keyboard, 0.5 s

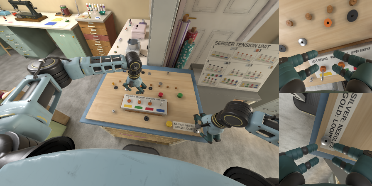R 327 521 117, 0 100 -1, -19 1 98, 31, tips 19 -24 109, 19 24 110, -19 23 109, -19 -23 109. L -29 487 347, -1 100 -1, 91 0 -42, 32, tips 19 24 109, 19 -24 109, -19 -23 108, -19 23 109. Base. Head 9 56. Camera 558, 0 83 56, 100 0 0

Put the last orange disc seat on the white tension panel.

L> d30 f30 w40 q13
